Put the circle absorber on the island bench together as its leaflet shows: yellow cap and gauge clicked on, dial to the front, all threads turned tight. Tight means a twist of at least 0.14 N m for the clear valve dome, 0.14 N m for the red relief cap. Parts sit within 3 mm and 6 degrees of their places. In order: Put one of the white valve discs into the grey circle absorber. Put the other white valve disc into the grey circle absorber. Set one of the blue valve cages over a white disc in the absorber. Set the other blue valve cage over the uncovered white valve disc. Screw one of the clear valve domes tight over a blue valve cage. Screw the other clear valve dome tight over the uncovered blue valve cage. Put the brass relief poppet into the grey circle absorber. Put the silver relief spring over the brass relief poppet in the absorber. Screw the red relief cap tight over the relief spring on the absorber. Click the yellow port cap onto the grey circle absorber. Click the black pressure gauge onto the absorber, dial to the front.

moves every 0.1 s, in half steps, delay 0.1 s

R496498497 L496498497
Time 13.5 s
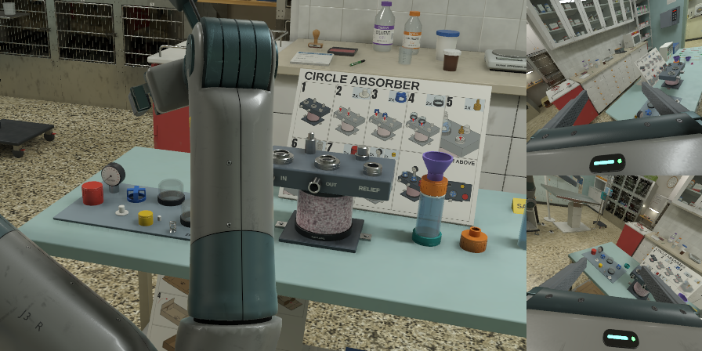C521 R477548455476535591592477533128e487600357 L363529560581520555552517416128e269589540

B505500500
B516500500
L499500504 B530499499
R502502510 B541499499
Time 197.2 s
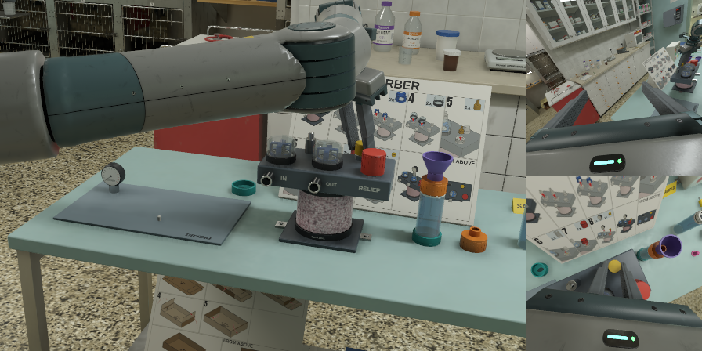C521 R552597543527593524567500426027e515536443 L373529582581520554552517416128e280589562

R502532502
R502532502
hold
hold
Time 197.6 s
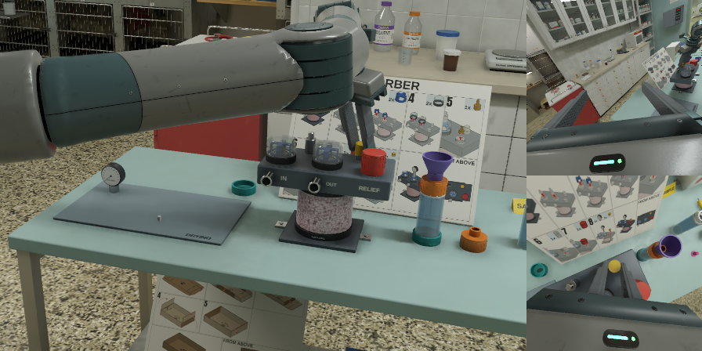C521 R552597543528593525567500426027e515537443 L373529582582520554552517416128e280589562

R500522500
R498510500
R496502497
R494494497
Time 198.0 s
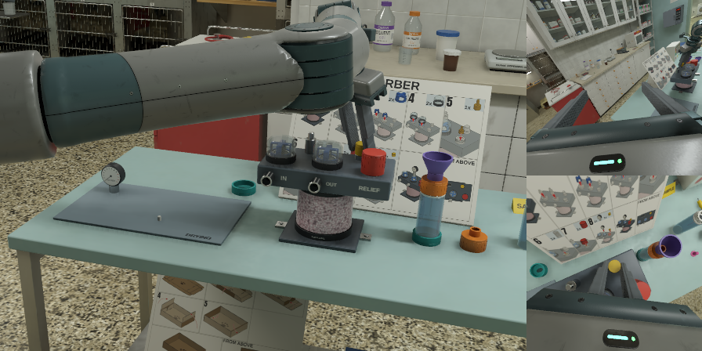C521 R552597543528593524567499426027e515536443 L373529583581520554552517416128e280589562

R494492497
hold
hold
hold
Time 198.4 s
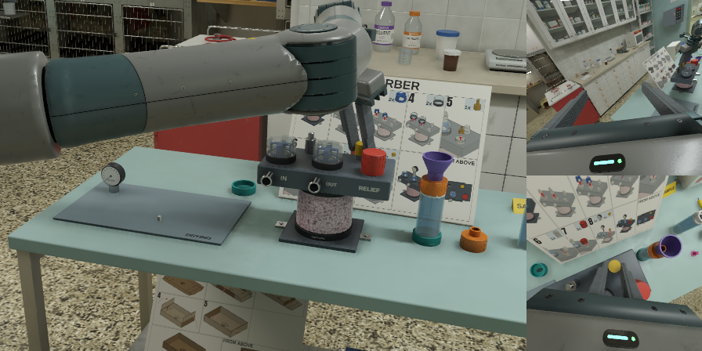C521 R552597543527593524567499426027e516536443 L374529583581520554552517416128e280588562

R494494499500500502514
R496498499
hold
hold
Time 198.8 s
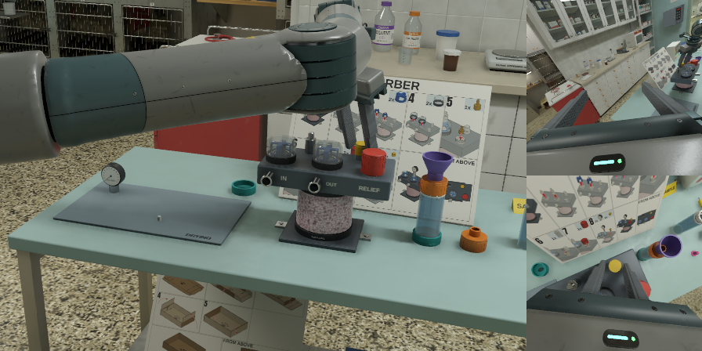C521 R551597543527593524567500426041e516536443 L373529582581520554552517416128e280588562

hold
hold
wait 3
R498478498
R496454499
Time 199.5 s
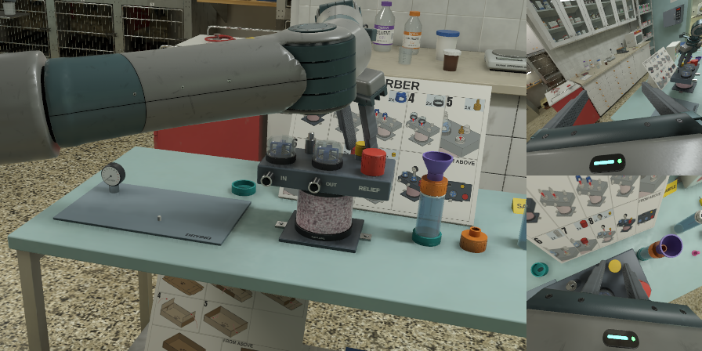C521 R552597543527593524567500426041e515536443 L374529583581520554552517416128e280588562

R492420501500496498500e493462507
R481398503500490498525
R456390509500486498500
R428400519500482500500
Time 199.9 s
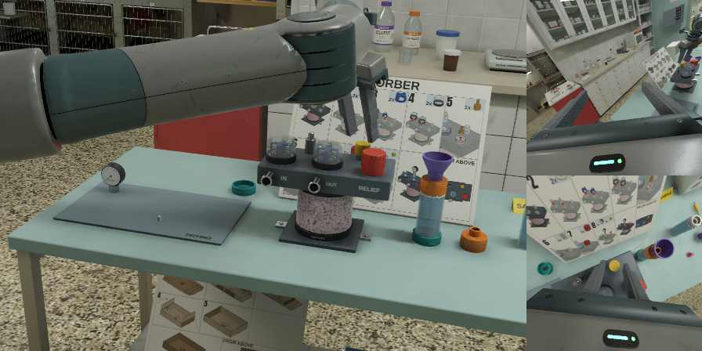C521 R550586543526593525569500428062e515530443 L374529583581520554552517416128e280588562

R399432527500480500500
R377468533500480500500
R367502534500482500500
R365524535500484500500
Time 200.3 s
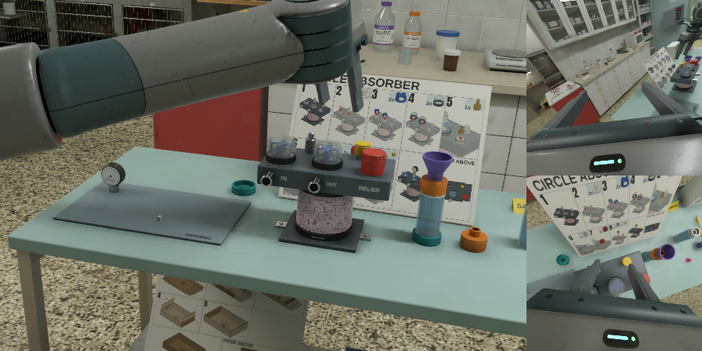C521 R538576547524593527576500435066e514526444 L374529583581520554552517416128e280588562

R365534533500486500500e490504535
R363538535500486500500e488502541
R363540535500486502500e485502546
R363540533500486502500
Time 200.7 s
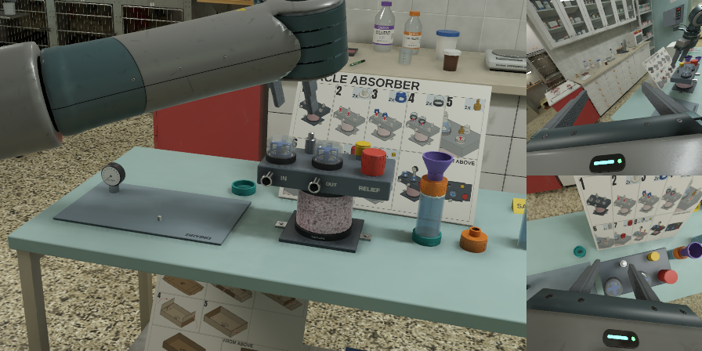C521 R514581553522593530581499442066e512527450 L374529583581520554552517416128e280588562

R363540535502484502500
R363540533502484500500
R365540533502484500500
R365540535500486500500
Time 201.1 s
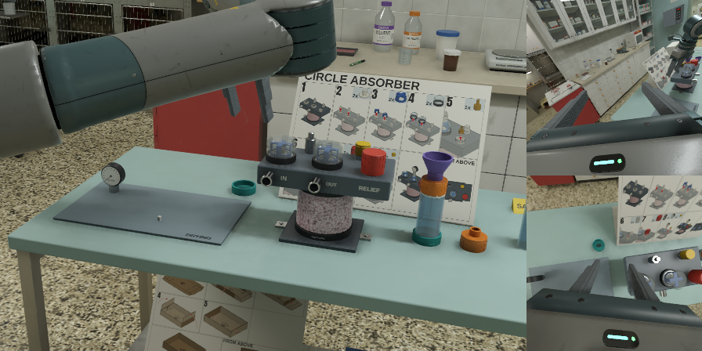C521 R492588559520593532586499449066e509528459 L374529583581520554552517416128e280588562

R365540535500486502500e464510577
R363540535500486500500e457506582
R365540533500486500500e455510580
R363540533500486500500e451512581
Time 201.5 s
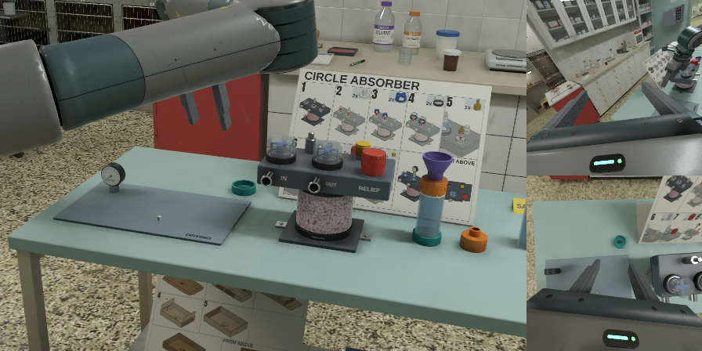C521 R471594565517593533589499455066e502529472 L374529583581520554552517416128e280588562

R365538533502486500500e447516583
R365538533502484500500e443518582
R365540533502484500500e436518583
R365540533500486502500
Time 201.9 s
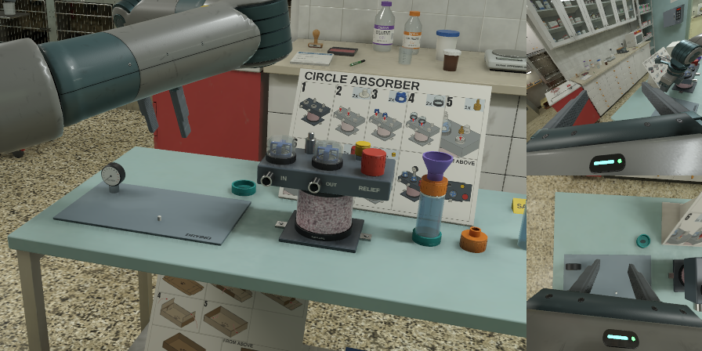C521 R449601571515593535593499463066e493531485 L373529583581520554552517416128e280588562

R367540534500486500500
R374542531500486500500
R397552524502486500500
R427558517502488500500
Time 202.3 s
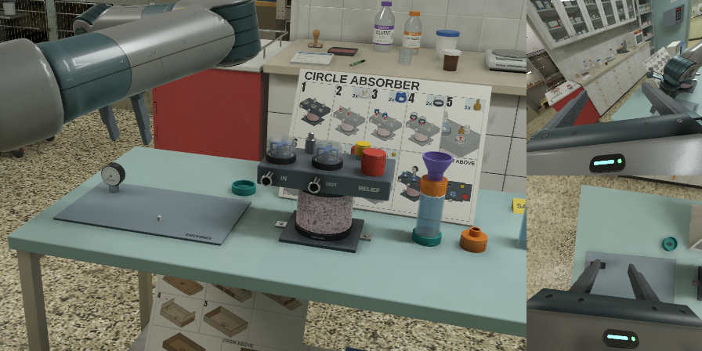C521 R429608576512593535595499470066e482535497 L373529583581520554552517416128e280588562

R458556508
R481546503
R496530499
R500518498
